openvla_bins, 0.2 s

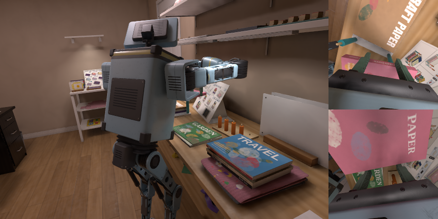R 230 -99 1315, 9 96 26, 84 -21 49, 70. L 109 -150 1499, 5 93 36, 84 -23 49, 70. Base. Camera 535, -7 -95 -31

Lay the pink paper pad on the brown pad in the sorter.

116 125 146 128 128 128 162 116 124 146 128 128 128 163 128 128 128
